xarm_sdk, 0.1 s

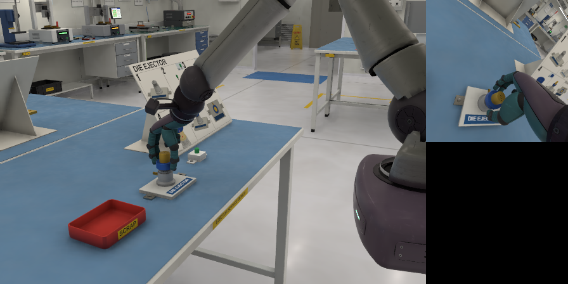R 585 -185 67, -1 0 -100, 84 -55 -1, 48, tips 15 15 124, 24 78 126, 6 78 126, -10 40 66, -22 39 60. Base. Camera 232 711 444, 24 -92 -32, -97 -25 -1
arm.set_servo_cartesian([585.3, -185.0, 67.1, -179.6, 0.1, 56.8])
arm.set_gripper_position(428)
arm.move_thumb(15.1, 14.8, 124.4)
arm.move_index(23.9, 78.3, 125.8)
arm.move_middle(6.2, 78.1, 125.6)
arm.move_ring(-10.0, 40.2, 66.0)
arm.move_little(-21.5, 38.7, 59.6)
base.move(0.0, 0.0, 0.0)

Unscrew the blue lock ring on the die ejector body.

arm.set_servo_cartesian([586.5, -185.6, 68.0, -180.2, 0.0, 22.3])
arm.set_gripper_position(427)
arm.move_thumb(14.8, 14.6, 124.4)
arm.move_index(23.7, 78.9, 125.7)
arm.move_middle(6.2, 78.0, 125.6)
arm.move_ring(-10.1, 40.5, 65.8)
arm.move_little(-21.1, 39.1, 59.4)
base.move(0.1, 0.0, 0.0)
